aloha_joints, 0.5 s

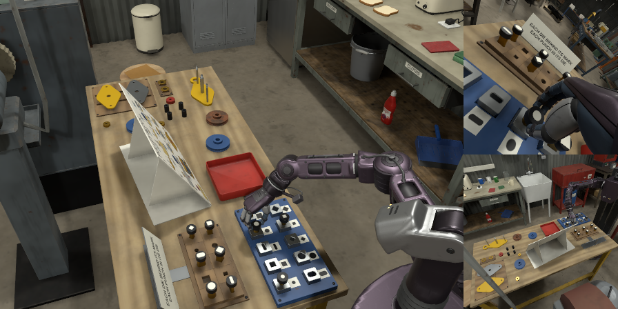R joints 88 36 -104 78 120 -47 -47, 554 -80 881, -2 1 -100, 27 96 0, 22, tips 13 21 104, 20 56 105, 5 55 105, -8 35 48, -18 35 43. Torso joints 628. Base. Camera -82 446 1843, 63 -43 -65, -57 -83 1
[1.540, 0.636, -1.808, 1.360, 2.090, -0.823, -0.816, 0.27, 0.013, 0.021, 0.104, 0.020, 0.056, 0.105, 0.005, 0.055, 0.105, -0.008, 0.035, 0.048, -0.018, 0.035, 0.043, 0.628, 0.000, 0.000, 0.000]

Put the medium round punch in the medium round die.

[1.539, 0.636, -1.808, 1.360, 2.090, -0.823, -0.816, 0.42, 0.013, 0.014, 0.105, 0.020, 0.064, 0.105, 0.005, 0.063, 0.105, -0.008, 0.035, 0.049, -0.018, 0.034, 0.044, 0.628, 0.000, 0.000, 0.000]
